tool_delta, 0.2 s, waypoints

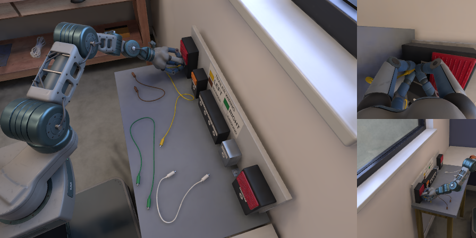R 15 698 774, 83 51 22, 53 -61 -59, 7, tips 0 -17 155, 8 0 152, 0 9 152, -17 0 156. Base. Camera 1556, 0 84 54, 100 0 0

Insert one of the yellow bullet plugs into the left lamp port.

R502504505495504500493t500520489i478500484m500478484r531500479 B500500500
